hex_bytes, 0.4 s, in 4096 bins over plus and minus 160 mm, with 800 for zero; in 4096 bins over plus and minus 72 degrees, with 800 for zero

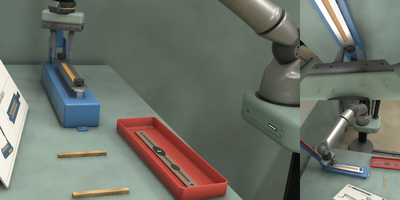R -223 318 1330, 0 100 0, -100 0 2, 34. Camera 422, 3 31 95, 100 -9 0

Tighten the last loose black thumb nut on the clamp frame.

8048007FF7FE7FE31AAFD
